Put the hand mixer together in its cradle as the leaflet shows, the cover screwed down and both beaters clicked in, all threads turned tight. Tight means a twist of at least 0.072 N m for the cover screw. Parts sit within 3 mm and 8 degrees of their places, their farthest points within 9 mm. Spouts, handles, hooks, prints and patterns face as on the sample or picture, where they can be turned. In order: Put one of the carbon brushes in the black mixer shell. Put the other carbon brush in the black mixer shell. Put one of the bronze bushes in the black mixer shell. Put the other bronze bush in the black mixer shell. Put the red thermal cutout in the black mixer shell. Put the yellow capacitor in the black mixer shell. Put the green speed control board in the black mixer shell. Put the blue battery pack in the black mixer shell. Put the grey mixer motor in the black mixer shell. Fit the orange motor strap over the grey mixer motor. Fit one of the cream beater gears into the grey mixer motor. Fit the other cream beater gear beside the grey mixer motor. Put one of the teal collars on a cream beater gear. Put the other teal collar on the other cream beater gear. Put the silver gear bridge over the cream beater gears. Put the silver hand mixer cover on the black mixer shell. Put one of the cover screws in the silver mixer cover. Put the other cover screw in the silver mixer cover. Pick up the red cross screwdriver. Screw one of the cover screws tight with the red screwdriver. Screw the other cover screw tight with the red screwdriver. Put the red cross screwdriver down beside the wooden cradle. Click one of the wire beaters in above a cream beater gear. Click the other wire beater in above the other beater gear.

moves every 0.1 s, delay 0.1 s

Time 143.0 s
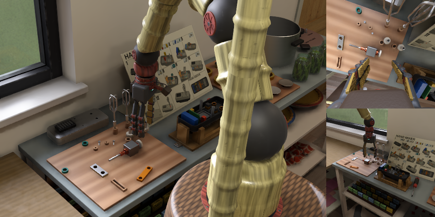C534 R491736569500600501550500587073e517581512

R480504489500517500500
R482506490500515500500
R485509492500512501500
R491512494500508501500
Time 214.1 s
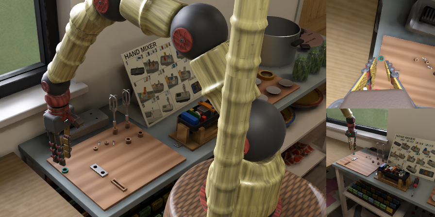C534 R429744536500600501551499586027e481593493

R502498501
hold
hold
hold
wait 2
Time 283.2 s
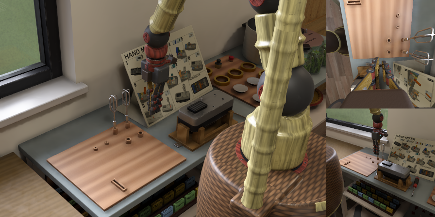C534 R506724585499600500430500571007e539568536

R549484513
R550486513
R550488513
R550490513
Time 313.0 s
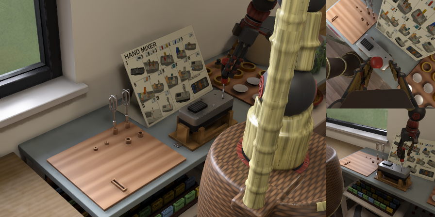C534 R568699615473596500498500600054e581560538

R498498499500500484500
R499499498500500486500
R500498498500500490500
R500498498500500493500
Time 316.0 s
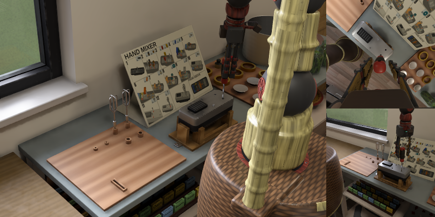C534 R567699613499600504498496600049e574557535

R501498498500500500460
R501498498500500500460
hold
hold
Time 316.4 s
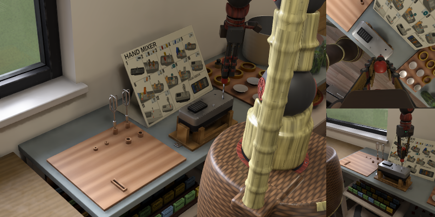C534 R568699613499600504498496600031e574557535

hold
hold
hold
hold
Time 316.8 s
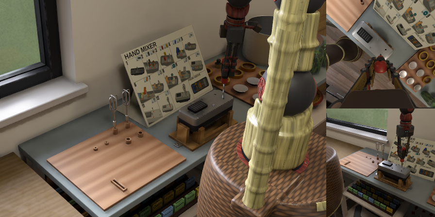C534 R568699613499600504498496600030e574557535

hold
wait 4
R500493498
R500486498
R500479498
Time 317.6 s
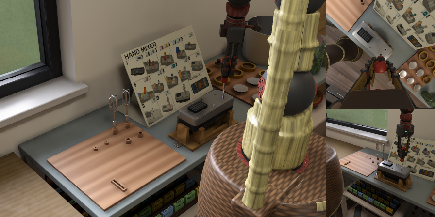C534 R568697613499600504498496600030e574556534

R500477497
R500479498
R500485498500498500500
R497491496500489500500
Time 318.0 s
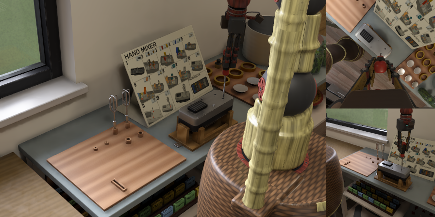C534 R568689613499600504497496600030e575552530

R494495492500478499500
R491496489499467499500
R488496486499459499500
R487497486499454499500
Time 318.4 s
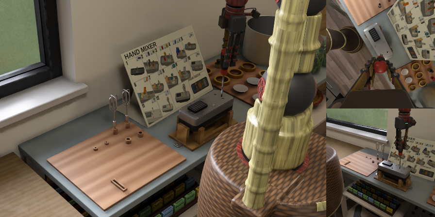C534 R564688609499600502453497588030e573551527

R487498485499452499500
R487499485499453499500
R488500487499456499500
R490501489499463500500
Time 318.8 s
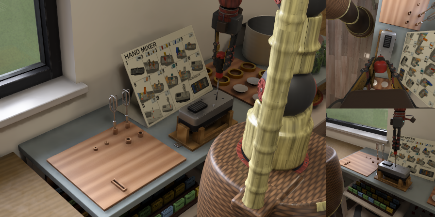C534 R558688603500600501408500538030e571550525

R493500491500472500500
R496499494500484500500
hold
hold
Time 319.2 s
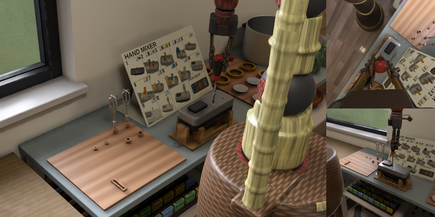C534 R556689601500600500401500512030e570550524

hold
hold
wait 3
R501499498
R502499498
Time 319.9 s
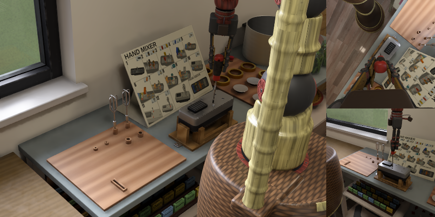C534 R556689601500600500401500512030e570550524

R502501498
R501503499
R500504499
R499503499501500500500
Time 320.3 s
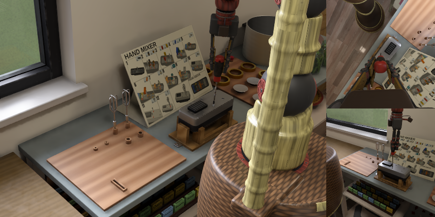C534 R557691601500600499401500512030e570551525

hold
R500502499502501500500
R500502499502511500500
R500502499502525500500
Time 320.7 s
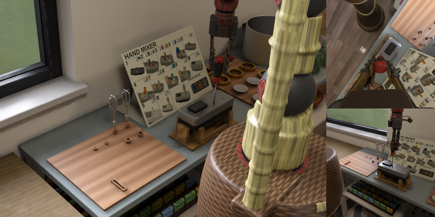C534 R557691601501600499401501513030e570551526

R501502499502540500500
R501502499502551500500
R501502499502557500500
R501502499502558500500
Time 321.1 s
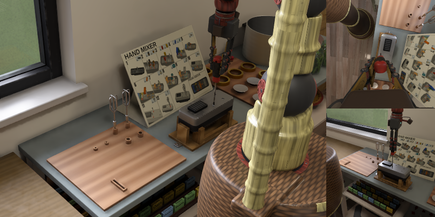C534 R557691601500600499428501570030e570551526

R501502499502558500500
R501502498501558500500
R501502498501558500500
R501502498501558499500
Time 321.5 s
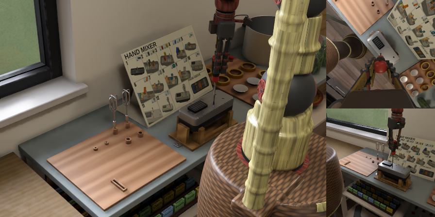C534 R557691601500600500506500600030e570550525

R501502498501559499500
R501502497501559499500
R502502497501558500500
R502502497501558500500
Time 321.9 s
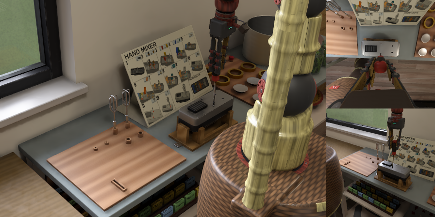C534 R557691601500600500580500560030e570550525

R501502497500558500500
R500502497500558499500
R500502497500558499500
R500502497500558500500
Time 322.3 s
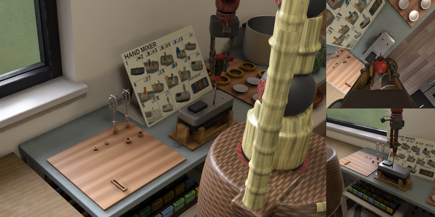C534 R557691601500600501598500479030e570550525

R500502497500558500500
R500502497500558500500
R500502497500558501500
R500501498500556501500
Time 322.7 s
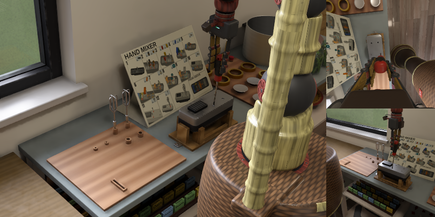C534 R557691601501600501549500413030e570550525

R500501498500546501500
R499500498500534501500
R499496497500519500500
R499492497
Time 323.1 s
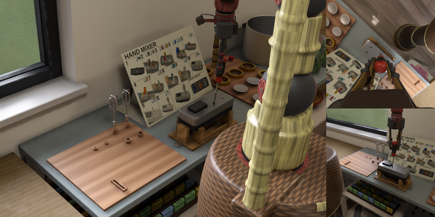C534 R557691601501600500490500401030e570550525

R500491498
R501494498500498501500
R501498498500488501500
R500499498500476500500
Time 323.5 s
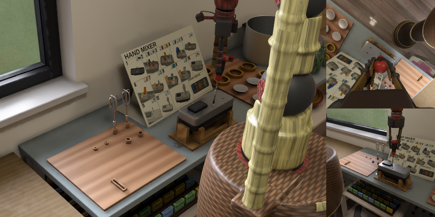C534 R557689601500600500491500400030e570549524

R500498498500461499500
R500498498500449500500
R500498498500444500500
R501498498500443500500
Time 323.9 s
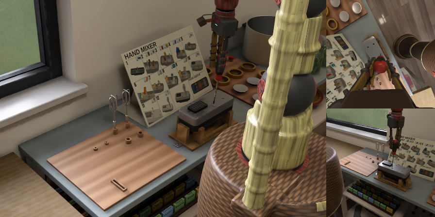C534 R557689601500600500551500414030e570549524

R501498498500442500500
R501498498500443500500
R500498499500443500500
R500498499500443500500
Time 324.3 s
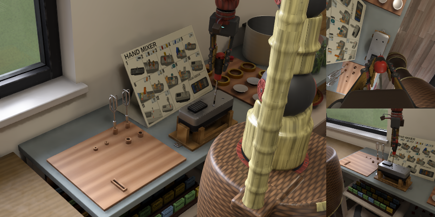C534 R557689601500600500598500482030e570549524

R500498499500442499500
R501498498501442499500
R501498498501443500500
R501498498500443500500
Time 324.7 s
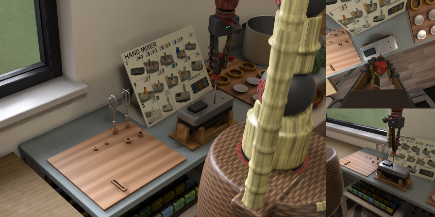C534 R557689601500600501578499563030e570549524

R500498499500443500500
R500498500500443500500
R500498499500442499500
R500498499500442499500
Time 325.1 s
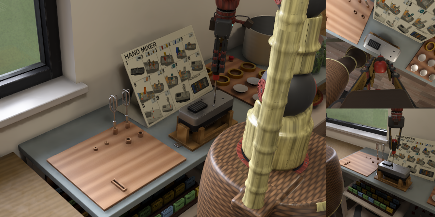C534 R557689601500600500504500600030e570549524

R499498498500443500500
R499498498500443500500
R500498498500443500500
R500498499500445500500
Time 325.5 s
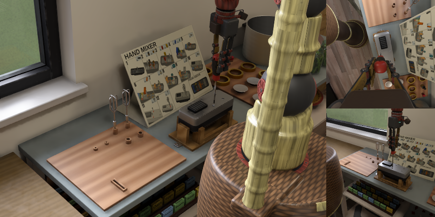C534 R557689601500600500427500569030e570549524

R500498499500454500500
R500499499500467500500
R500503498500482500500
R500507498
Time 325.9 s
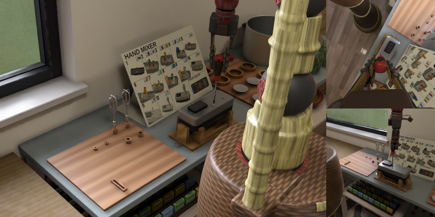C534 R557689601500600500401500515030e570549525

R500505498
R500501499501500500500
hold
hold
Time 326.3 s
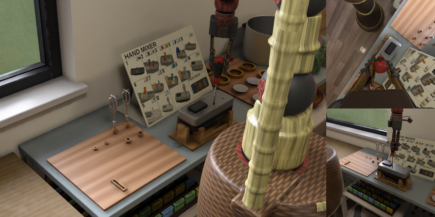C534 R557691601500600500401500513030e570550526

R500501499501512500500
R500501499501526500500
R501501498501541500500
R501501498501552500500
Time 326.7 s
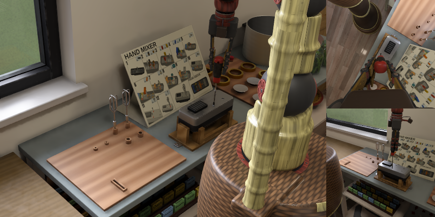C534 R557691601500600500407501537030e570550526

R501501498501557500500
R501501498501558500500
R501501498501559500500
R501501498501559500500
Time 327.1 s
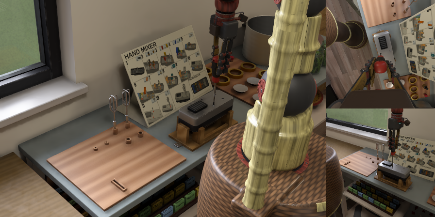C534 R557691601500600500455500589030e570550526

R501501498501559500500
R501501498500558500500
R501501498500558500500
R500501498500559500500
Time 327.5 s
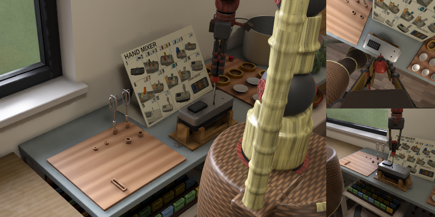C534 R557691601499600500548500588030e570550526

R500501497500559499500
R500501497500558499500
R501501497500558500500
R501501497500559500500
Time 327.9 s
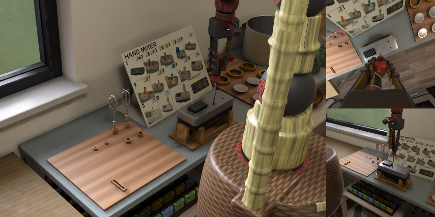C534 R557691601500600500598500522030e570550526

R500501497500559500500
R500501497500558500500
R500501498500558500500
R500501498500559500500
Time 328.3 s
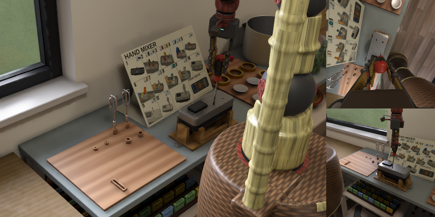C534 R557691601500600501580501440030e570550525

R499501498500559500500
R499501498500556500500
R500501498500546500500
R500500498500534501500
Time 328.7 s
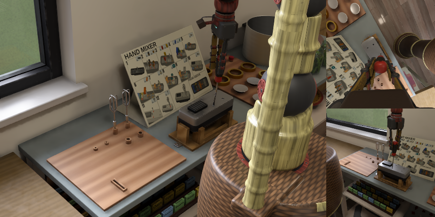C534 R557691601501600500511500401030e570550526

R500496498500519501500
R500492498
R500491498500502500500
R500494498500499500500
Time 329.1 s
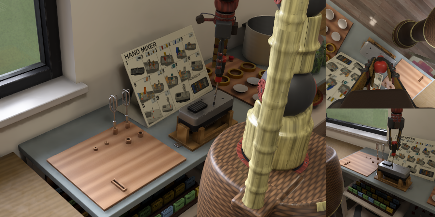C534 R557690601500600500487500401030e570549524

R500497498500488500500
R500498499500475500500
R501498499500461500500
R501498498500450500500
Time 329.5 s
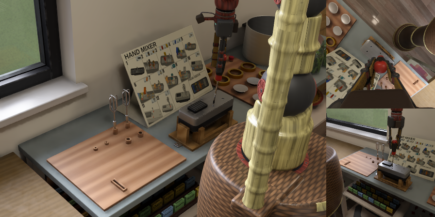C534 R557689601500600500513500401030e570549525

R500498498500444500500
R500498498500443500500
R500498498500443499500
R501498498500443499500
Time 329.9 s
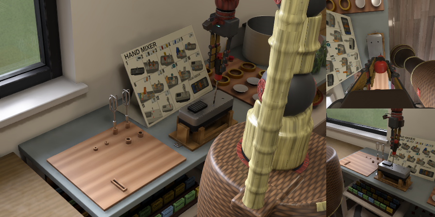C534 R557689601500600500582500442030e570549524

R501498498500442500500
R501498499500442500500
R501498499500443500500
R500498499500443500500
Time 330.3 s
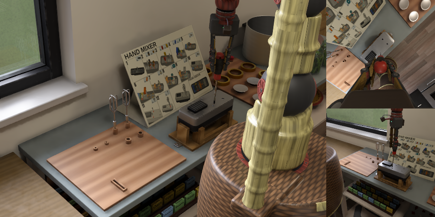C534 R557689601500600500599500513030e570549524

R500498498500443500500
R500498498500443500500
R500498499501442500500
R500498499501442500500
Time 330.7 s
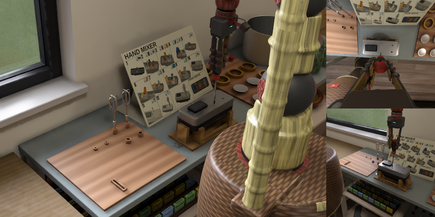C534 R557689601500600500555500583030e570549525

R500498499500443499500
R500498499500443499500
R500499499500443500500
R500498498500443500500
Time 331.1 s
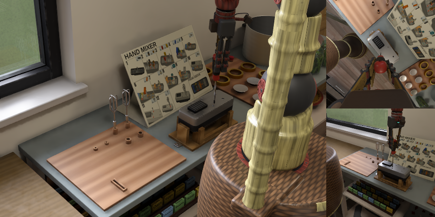C534 R557689601500600500463500593030e570549525

R500498498500442500500
R499498498500444500500
R500498498500455500500
R500498499501467500500
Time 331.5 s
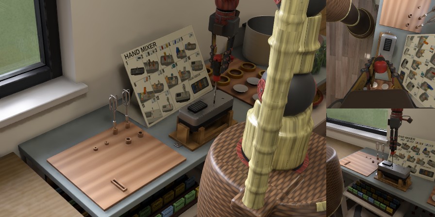C534 R557689601500600500407500536030e570549525

R500503499501482500500
R500507498500494500500
R500506498
R500501499
